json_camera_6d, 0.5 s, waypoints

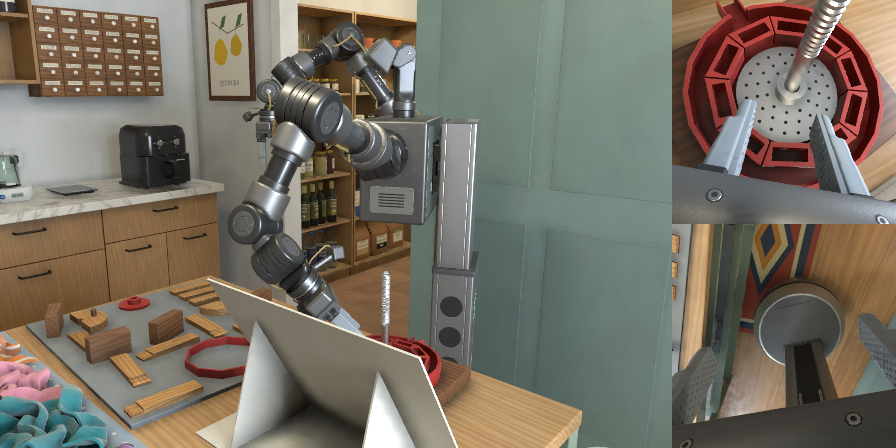R -202 -197 1784, 0 97 23, 28 -22 94, 110. L 36 204 1103, 69 68 26, 15 22 -96, 44. Base. Camera 563, 0 -97 -22
{"right": {"position": [-0.202, -0.197, 1.784], "rotation": [-0.960, -0.063, 0.272, 0.280, -0.217, 0.935], "gripper": 0.110}, "left": {"position": [0.036, 0.204, 1.103], "rotation": [0.712, -0.701, -0.048, 0.149, 0.217, -0.965], "gripper": 0.044}, "base": [0.000, 0.000, 0.000]}

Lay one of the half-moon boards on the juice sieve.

{"right": {"position": [-0.202, -0.197, 1.784], "rotation": [-0.960, -0.064, 0.272, 0.280, -0.216, 0.935], "gripper": 0.110}, "left": {"position": [-0.094, 0.171, 1.225], "rotation": [0.623, -0.643, 0.444, 0.663, 0.133, -0.737], "gripper": 0.032}, "base": [0.000, 0.000, 0.000]}
